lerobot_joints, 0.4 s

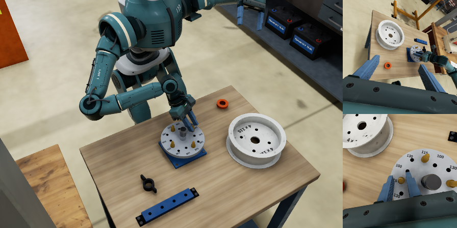R joints 51 51 -60 126 -135 79 48, 466 -166 105, 53 16 -83, 30 -95 1, 28. L joints 60 69 -15 128 -76 83 41, 387 216 377, 51 -57 -64, -41 -82 40, 92. Torso joints 370. Base. Camera 1050 -805 1137, -50 44 -75, 66 75 0
{"right_j1.pos": 51.4, "right_j2.pos": 51.5, "right_j3.pos": -59.8, "right_j4.pos": 125.6, "right_j5.pos": -134.9, "right_j6.pos": 79.3, "right_j7.pos": 47.9, "right_grip.pos": 26, "left_j1.pos": 59.7, "left_j2.pos": 69.1, "left_j3.pos": -15.1, "left_j4.pos": 128.1, "left_j5.pos": -76.3, "left_j6.pos": 82.9, "left_j7.pos": 41.1, "left_grip.pos": 84, "t1.pos": 369.8, "forward.pos": 0.0, "left.pos": 0.0, "turn_left.pos": 0.0}

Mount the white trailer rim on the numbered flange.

{"right_j1.pos": 55.7, "right_j2.pos": 47.4, "right_j3.pos": -57.3, "right_j4.pos": 121.3, "right_j5.pos": -131.1, "right_j6.pos": 82.8, "right_j7.pos": 49.3, "right_grip.pos": 46, "left_j1.pos": 61.4, "left_j2.pos": 58.0, "left_j3.pos": -30.3, "left_j4.pos": 123.6, "left_j5.pos": -96.3, "left_j6.pos": 82.9, "left_j7.pos": 44.9, "left_grip.pos": 46, "t1.pos": 369.9, "forward.pos": -0.1, "left.pos": 0.0, "turn_left.pos": 0.0}
